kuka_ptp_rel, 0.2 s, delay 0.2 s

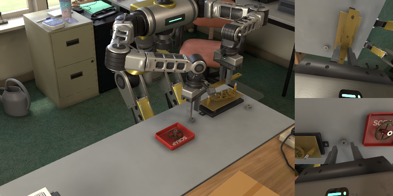R joints 92 45 -99 106 -91 82 -132, 431 -178 832, 0 0 -100, 22 -98 0, 42. L joints 94 15 -87 92 93 -94 -12, 425 5 908, 1 0 -100, -100 0 -1, 22. Torso joints 323. Base. Camera 1232 -1039 1634, -66 52 -54, 62 79 0

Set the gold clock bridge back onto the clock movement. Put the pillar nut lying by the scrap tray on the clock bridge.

R: PTP_REL {A1 -0.11, A2 0.10, A3 -0.06, A4 0.23, A5 -0.13, A6 -0.14, A7 -0.31}
L: PTP_REL {A1 -0.88, A2 -0.08, A3 -0.58, A4 0.15, A5 -0.89, A6 0.76, A7 0.19}
L: GRIP(0.2)
